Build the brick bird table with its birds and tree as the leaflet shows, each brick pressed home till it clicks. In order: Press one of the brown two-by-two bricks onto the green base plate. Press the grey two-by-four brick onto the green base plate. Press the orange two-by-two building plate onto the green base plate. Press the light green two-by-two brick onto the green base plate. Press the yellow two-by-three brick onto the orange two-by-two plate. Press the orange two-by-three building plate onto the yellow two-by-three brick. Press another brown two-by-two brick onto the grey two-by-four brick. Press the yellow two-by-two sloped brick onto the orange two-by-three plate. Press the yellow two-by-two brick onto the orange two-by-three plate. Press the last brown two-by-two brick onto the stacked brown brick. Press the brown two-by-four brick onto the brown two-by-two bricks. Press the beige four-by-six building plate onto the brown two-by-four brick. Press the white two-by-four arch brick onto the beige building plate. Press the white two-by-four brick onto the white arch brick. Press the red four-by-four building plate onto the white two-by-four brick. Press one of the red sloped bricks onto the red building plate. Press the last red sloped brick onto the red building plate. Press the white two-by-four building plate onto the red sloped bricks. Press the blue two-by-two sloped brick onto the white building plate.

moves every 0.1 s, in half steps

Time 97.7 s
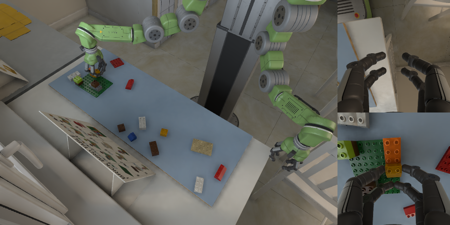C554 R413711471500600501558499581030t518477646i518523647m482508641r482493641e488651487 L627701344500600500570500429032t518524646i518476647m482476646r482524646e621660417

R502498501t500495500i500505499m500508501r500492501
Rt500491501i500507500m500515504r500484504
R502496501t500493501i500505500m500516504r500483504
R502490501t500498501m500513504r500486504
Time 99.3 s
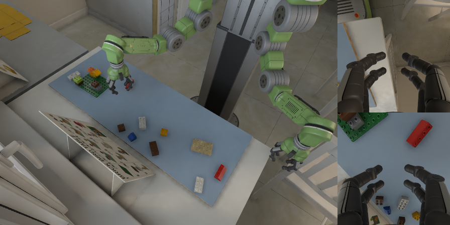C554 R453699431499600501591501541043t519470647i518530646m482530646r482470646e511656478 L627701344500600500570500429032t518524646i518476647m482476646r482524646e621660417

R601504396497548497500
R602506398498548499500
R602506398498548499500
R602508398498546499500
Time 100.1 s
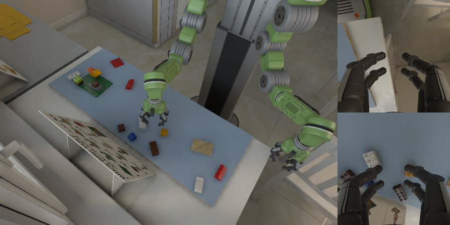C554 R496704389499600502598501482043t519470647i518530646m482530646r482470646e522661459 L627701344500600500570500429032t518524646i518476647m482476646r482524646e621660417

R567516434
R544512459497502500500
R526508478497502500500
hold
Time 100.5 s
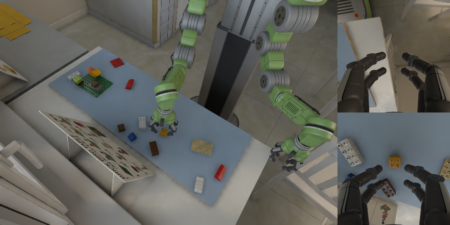C554 R504707380500600501598501480043t519470647i518530646m482530646r482470646e525661452 L627701344500600500570500429032t518524646i518476647m482476646r482524646e621660418

R503500500
hold
hold
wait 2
R497500503
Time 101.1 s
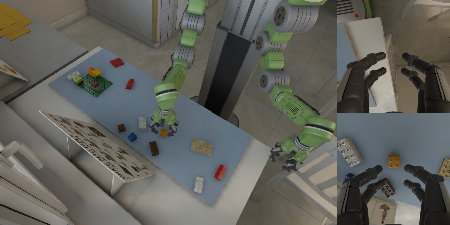C554 R504707380500600500598500480043t519470647i518530646m482530646r482470646e526662452 L627701344500600500570500429032t518524646i518476647m482476646r482524646e621660417

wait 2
R500498503
hold
R500502503 L497498500
R502526501500502500500 L476496491500494500500
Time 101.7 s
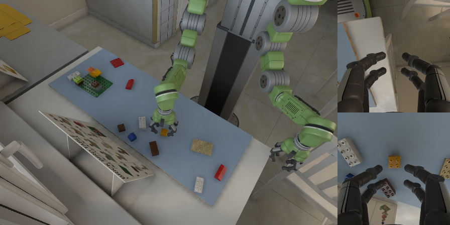C554 R504708380500600500598500480043t519470647i518530646m482530646r482470646e525662452 L626701344500600500571500429032t518524646i518476647m482476646r482524646e621660417

R501548498500506500500 L451492481500486500500
R500550500 L419488467500474500500
R500536500t500503500i500498500m500498500r500502500 L395488455500460500500e468488451
R500524503t500508500i500492500m500492500r500508500 L380488448498448499500
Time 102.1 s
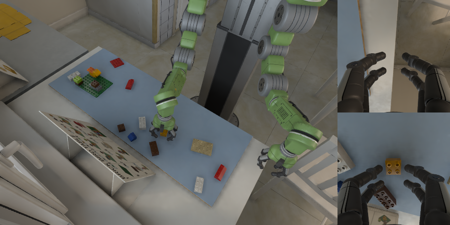C554 R504717380500600501597500477041t519472647i518529646m482529646r482471646e526665453 L608699335501600501585500447032t518524646i518476647m482476646r482524646e617659410

R500512503t500512500i500488500m500489500r500511500 L375488447497442500500
Rt500512500i500488500m500489500r500512500 L371494446497442503500
Rt500502499i500496499m500497499r500504499 L375500447497446503500
Rt500513494i500480492m500483493r500517493 L395510458499460502500
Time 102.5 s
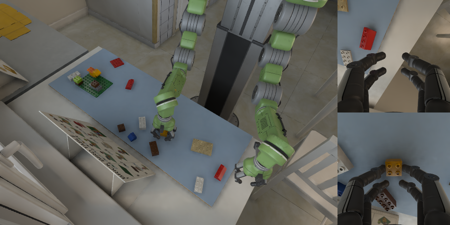C554 R505718380500600501597501477028t519478647i518522647m482519646r482482646e526665453 L582699323501600501599499485032t518524646i518476647m482476646r482524646e606657395

Rt500525487i500464481m500469483r500531483 L419518467499476502500
Rt500531483i500458474m500464477r500536477 L448518481497488503500
Rt500530484i500458475m500476485r500524485 L472512490496496502500
R500492503t500532484i500456474m500475485r500525485
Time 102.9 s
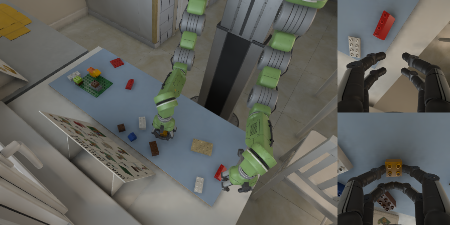C554 R505718380500600501597500477024t519480645i518521646m482505639r482495640e526665454 L572703318501600501600499492032t518524646i518476647m482476646r482524646e599656389

R500484503 L499500502
R500470503 L500498503
R500458503
R499446502
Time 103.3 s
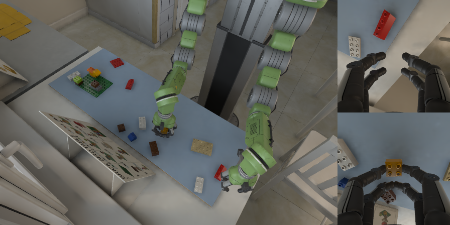C554 R505711380500600500597500477024t519481645i518521646m482505640r482495641e526664453 L572703318500600500600500492032t518524646i518476647m482476646r482524646e599656389

R499434502
R500420503
R500412503
R500420503e495446488 Le498500499
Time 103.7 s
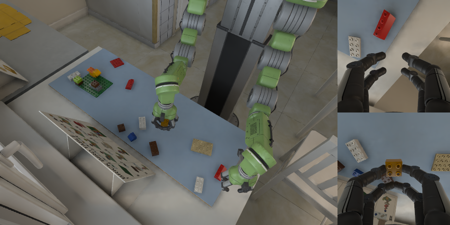C554 R504695380500600500597500477024t519481645i518521646m482505640r482495641e525658451 L572703318500600500600500492032t518524646i518476647m482476646r482524646e599656389

R499436502
R500458503
R500476503
R500488503
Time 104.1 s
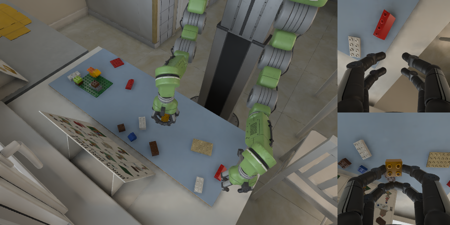C554 R504687380500600500597500477024t519481645i518521646m482505640r482495641e525650450 L572703318500600500600500492032t518524646i518476647m482476646r482524646e599656389

hold
hold
hold
B500494496
B501484490
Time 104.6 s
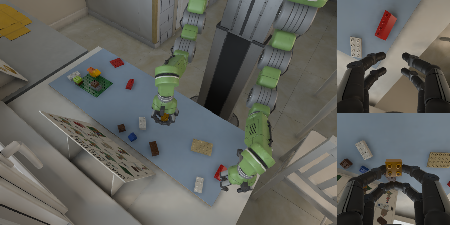C554 R503687381499600501597501477024t519481645i518521646m482505640r482495641e524650451 L571703319500600500600500492032t518524646i518476647m482476646r482524646e598656389

B502472483
B503462476
B503452470
B503445465
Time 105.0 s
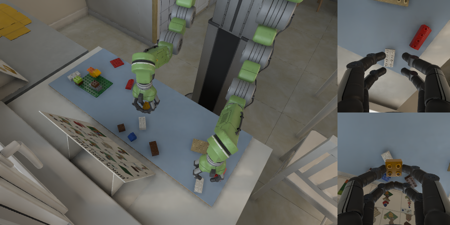C554 R480687398500600501595500469024t519481645i518521646m482505640r482495641e509650463 L542703331500600500599500484032t518524646i518476647m482476646r482524646e579656397

B502439462
B502435459
B502433458
B503433458
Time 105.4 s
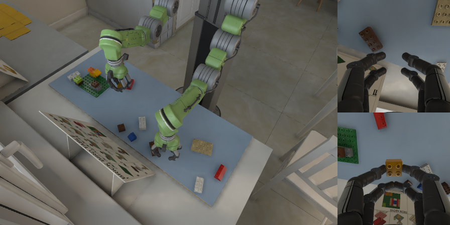C554 R448687428500600501591500458024t519481645i518521646m482505640r482495641e485650489 L502703354500600500596500472032t518524646i518476647m482476646r482524646e547656415

B503435459
B503440462
B502446466
B502454471
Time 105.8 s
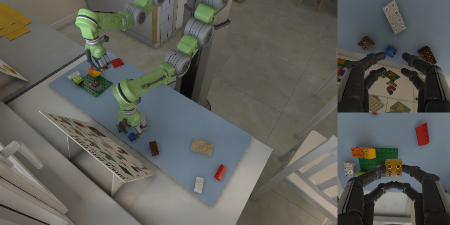C554 R421687459500600500586500448024t519481645i518521646m482505640r482495641e465650515 L467703379500600500592499462032t518524646i518476647m482476646r482524646e517656435

B502464477
B502474483
B501485490
hold
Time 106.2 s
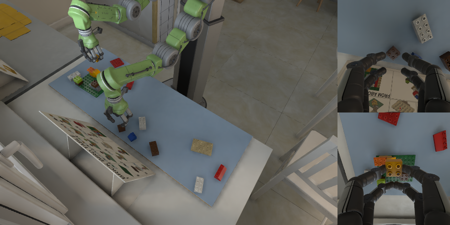C554 R412687471500600500583500445024t519481645i518521646m482505640r482495641e456650529 L454703390500600499591499458032t518524646i518476647m482476646r482524646e505656446

hold
hold
hold
hold
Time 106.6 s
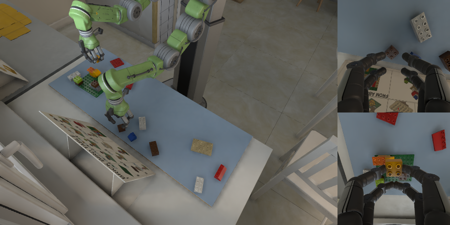C554 R413687470500600501583501445024t519481645i518521646m482505640r482495641e456650528 L455703388500600500591500458032t518524646i518476647m482476646r482524646e505656445

hold
L496506507e494514498
L495516509e494518501
L496518507e496510502
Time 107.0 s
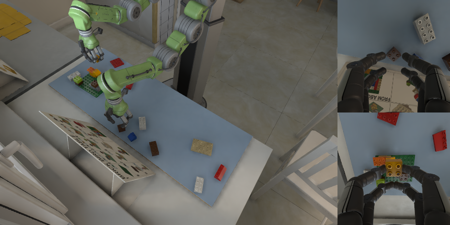C554 R413687470500600501583500445024t519481645i518521646m482505640r482495641e456651528 L454705390500600500591500458032t518524646i518476647m482476646r482524646e504659446

Rt500531485i500455473m500475484r500525483 L497508503
L500504503
L502500504
hold
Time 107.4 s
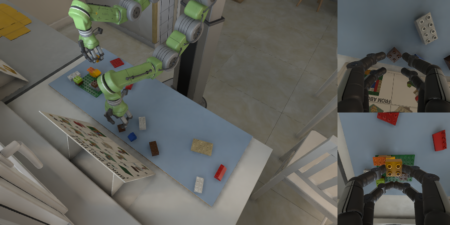C554 R413687470500600501583500445024t519480646i518521646m482505640r482495641e456650528 L454707390500600500591500458032t518524646i518476647m482476646r482524646e504659446

hold
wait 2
R502496520500514500500 L500526500
R502494535500532500500e507500524 L501552498500498500500
R503496549500556500500e512498533 L502554501
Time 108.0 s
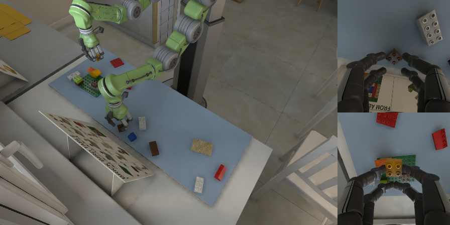C554 R413686474500600500577500436024t519480646i518521646m482505640r482495641e457651531 L454712389500600500591500459032t518524646i518476647m482476646r482524646e505660446

R502500554500572500500 L502536501t500498500i500503500m500502500r500498500
R503504557500584500500 L502522504t500496500i500505500m500504500r500496500
R502508554498588499500e517488540 L500512503t500496500i500505500r500496500e502506501
R501510550500590500500e519482539 Lt500496500i500505500m500504500r500496500e498504499
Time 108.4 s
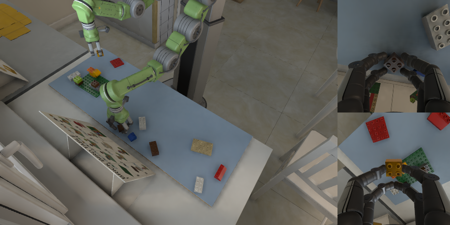C554 R413687485500600500528500404024t519480646i518521646m482505640r482495641e461651540 L454718389500600500591500459024t518520646i518480647m482479646r482521646e505662447

R503514547500590500500e516492534 Lt500496500i500505500m500504500r500496500e498502499
R503518547500590500500e516502531 Lt500496500i500505500m500504500r500496500e498504499
R502520545500590500500e514510527 Lt500496500i500505500m500504500r500496500
R500526547500590500500e514518527 Lt500496500i500505500m500504500r500496500
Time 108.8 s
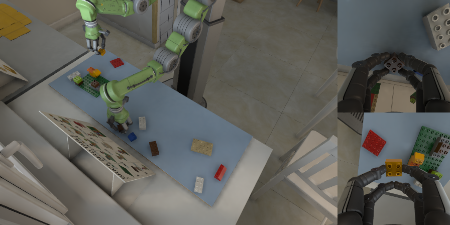C554 R413691494500600500463500407024t519480646i518521646m482505640r482495641e465651547 L454718389500600500591500459014t518516646i518485647m482484646r482517646e505663447

R503530547500586500500e515524526 Lt500496500i500505500m500504500r500496500e498494499
R503534544500574500500e514528524 Lt500496500i500505500m500504500r500496500
R502534538500556500500 Lt501500500i500502499m500501500r500499500
R503528528500530500500 L503494503t500489495i500517492m500517493r500483493
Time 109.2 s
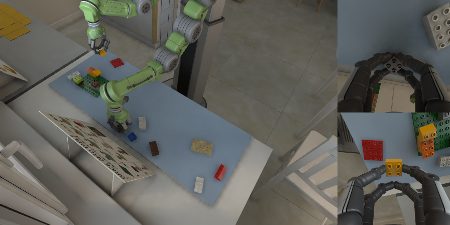C554 R413698503500600500421500439024t519480646i518521646m482505640r482495641e468657553 L454718389500600500591500459009t519513647i518488647m482486647r482515647e505663446

R502518517 L502484501t500478488i500532480m500532481r500468481
R501510508 L502470501t499470481i500541470m500541471r500458470
L499460507500498500500t499473483i500538472m500538473r500460472
R500498503500500500500 L483456530500494500500i500539472
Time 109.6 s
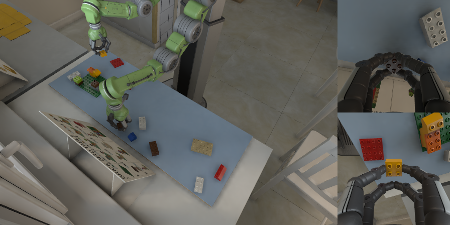C554 R413701505500600500418500442024t519480646i518521646m482505640r482495641e469659554 L454713390500600500591500459001t520508644i518491645m482490645r482512645e505662446

L462458559500486500500t499476485
L446462585498478499500
L436462600500470500500
Re498502499 L432466607501464498500e468486541
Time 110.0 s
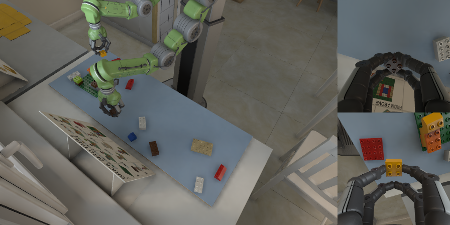C554 R413701505500600500418500443024t519480646i518521646m482505640r482495641e469659554 L443705405500600499596500474001t520509644i518491645m482490645r482512645e500662453

L429470608501462498500
L430476611500460500500
L431482609502462501500
L431484609502464501500
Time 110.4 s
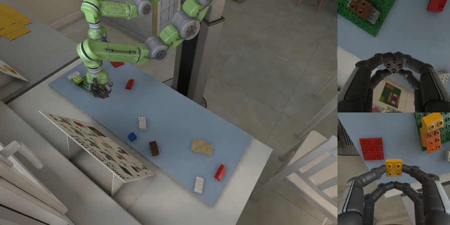C554 R413701505500600500418500442024t519480646i518521646m482505640r482495641e469659554 L427700428501600499600499502001t520509644i518491645m482490645r482512645e493659462

L432492607502468501500
L442500592500478500500
L457506571500488500500
Ri501455473 L473510545
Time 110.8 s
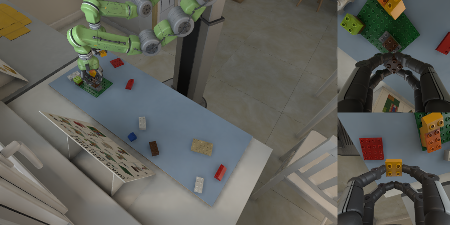C554 R413701506500600500418500442024t519480646i518521646m482505640r482495641e469659554 L414700447502600499598498519001t520509644i518491645m482490645r482512645e485657470

Ri501455473 L485508524
Ri501455473 L497504510
Ri501455473
R503498500i501455473 L503498500t497476485i501539472m501537474r501460472
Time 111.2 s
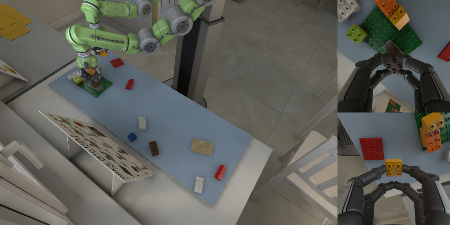C554 R413701505500600500418500442024t519480646i518521646m482505640r482495641e469659554 L412701451501600499598499520001t520509644i518491645m482490645r482512645e484657471

Ri501455473 Li501539472m501537474r501460472
Ri501455473 Li501539472m501538474r501460472
Ri501455473 Li501539472m502538474r501460472
R503498500i501455473 L504498498i502539472m502538474r502460472
R504498498i501455473 L505498497i502539472m502538474r502460472
Ri502455473 Li502539472m502538474r502460472
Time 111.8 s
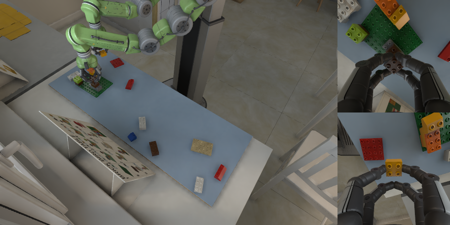C554 R413701505500600500418500442024t519480646i518521646m482505640r482495641e469659554 L412701450501600499598499519001t520509644i518491645m482490645r482512645e484657471

Ri502455473 Li502539472m502538474r502460472
Ri502455473 Li502539472m502538473r502460471
Ri502455473 Li502539472m502538473r502460471
Ri502455473 L501502506500500503500i502539472m502538474r502460472
Ri502455473 L497508516501500506500i502539472m502538473r502460472
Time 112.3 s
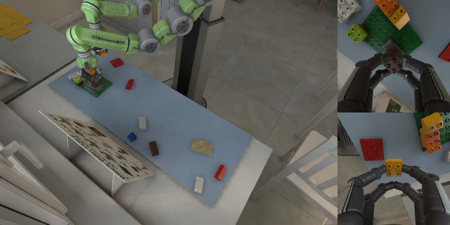C554 R413701505500600500418500442024t519480646i518521646m482505640r482495641e469659554 L412702451500600500598500519001t520509644i518491645m482490645r482512645e484657471

Ri502455473 L499514517499500507500i502539472m502538474r502460472
Ri502455473 L501514511i502539472m502538473r502460471
Ri502455473 L502512504i502539472m502538473r502460471
Ri502455473 L503512500i502539472m502538474r502460472
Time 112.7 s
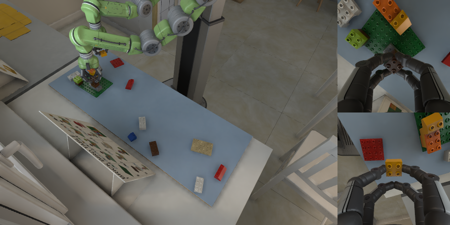C554 R413701505500600500418500442024t519480646i518521646m482505640r482495641e469659554 L412705453497600499598503519001t520509644i518491645m482490645r482512645e486660473

Ri502455473 L503510500t497476486i502539472m502538474r502460472
Rt499531485i502455473 Li502539472m502538473r502460471
Ri502455473 L503502500i502539472m502538473r502460471
Ri502455473 L503504500i502539472m503538473r502460472
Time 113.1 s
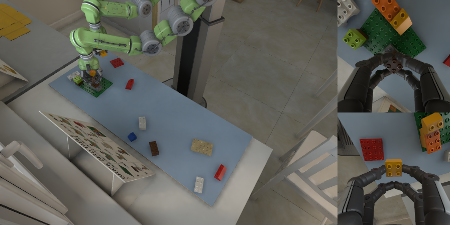C554 R413701505500600500418500442024t518480646i518521646m482505640r482495641e469659554 L412706453497600499598503519002t520509645i518491645m482490645r482512645e486660473

Ri502455473 L503504500i503539472m503538473r503460472
Ri502455473 Li503539472m503538473r503460472
Ri502455473 Li503539472m503538473r503460472
Ri502455473 Li503539472m503538473r503460471
Ri502455473 Li503539472m503538473r503460471
Ri501455473 Li503539472m503538473r503460471
Ri501455473 Li503539472m503538473r503460471
Ri501455473 L502504501i503539472m503538473r503460471
Ri501455473 L502512501i503539472m503538473r503460471
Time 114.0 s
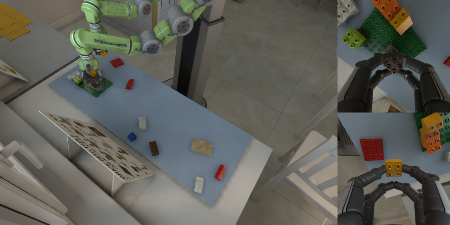C554 R414701505500600500418500442024t518480646i518521646m482505640r482495641e469659554 L412707453497600499598503520001t520509645i518491645m482490645r482512645e486660473

L502518501i503539472m503538473r503460471
L503524500i503539472m503538473r503460471
L503520500i503539472m503538473r503460471
L503522500t499474484r500461474
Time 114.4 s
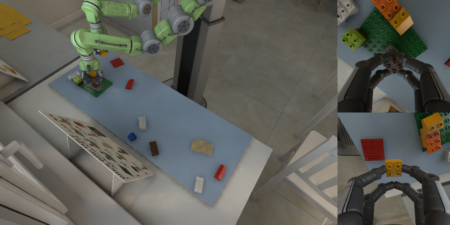C554 R414700505499600500418499442024t518480646i518521646m482505640r482495641e469659554 L412708453497600499598504519001t520509645i518491645m482490645r482512645e486660473

R498502499
hold
hold
L503512500501500498500
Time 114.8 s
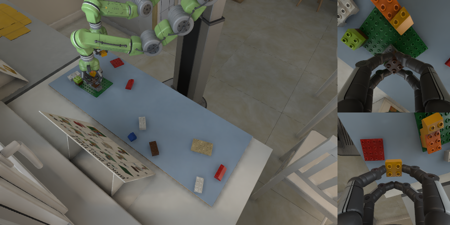C554 R414701505499600500418499442024t518480646i518521646m482505640r482495641e469659554 L412708453497600499598504519001t521509644i518491645m482490645r482513645e486660473

L503502500t498480489i500531481m500530482r500468482
L502500501t499493497i500512495m500511495r500488495
L502498501t500501500i500500501m500499500r500501500
Lt500501500i500499500r500501500
